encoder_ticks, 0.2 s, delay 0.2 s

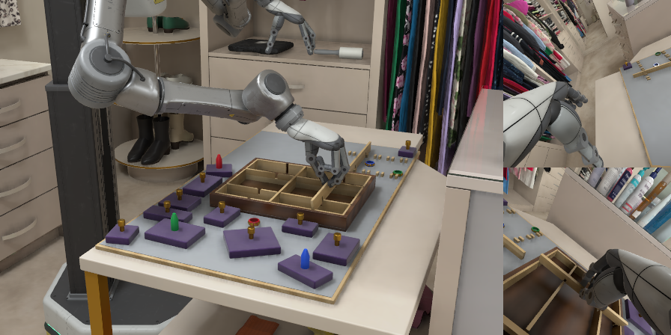R joints -4 53 -26 106 4 -50 65, 530 -472 64, 13 -3 -99, 94 -30 13, 0, tips 18 44 133, 25 60 134, 5 58 132, -11 43 71. L joints 33 35 -58 140 12 -110 76, 475 105 242, 0 0 -100, -100 0 0, 104, tips 9 10 133, 25 -112 135, 6 -113 135, -11 -113 131. Torso joints 784. Base. Camera 366 -1716 563, 0 94 -35, 100 0 0
1999,2649,1754,3255,2092,1484,2793,0,18,44,133,25,60,134,5,58,132,-11,43,71,2424,2450,1385,3646,2188,799,2917,104,9,10,133,25,-112,135,6,-113,135,-11,-113,131,784,0,0,2048

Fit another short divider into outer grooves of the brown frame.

2055,2698,1721,3255,2247,1433,2753,0,23,70,120,23,47,128,5,47,125,-11,43,71,2424,2450,1385,3648,2188,797,2918,104,9,10,133,25,-112,135,6,-113,135,-11,-113,131,784,0,0,2048
